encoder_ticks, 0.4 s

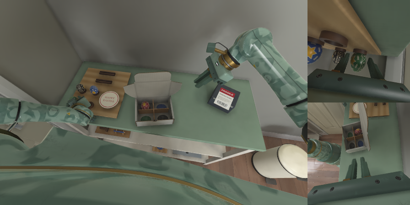R joints 55 25 -53 83 116 -106 -30, 469 -69 229, -16 50 -85, 95 32 1, 12. L joints 30 61 -90 93 19 -96 -10, 336 526 39, 46 73 -50, -85 53 0, 54. Torso joints 484. Base. Head 15 60. Camera 91 17 665, 48 13 -87, 26 -97 0
2675,2328,1445,2989,3366,837,1711,12,2392,2745,1028,3110,2269,952,1934,54,484,0,0,2048,2218,2731

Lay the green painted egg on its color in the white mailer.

2675,2328,1445,2989,3366,837,1711,12,2389,2744,1029,3108,2265,951,1940,51,484,0,0,2048,2217,2731
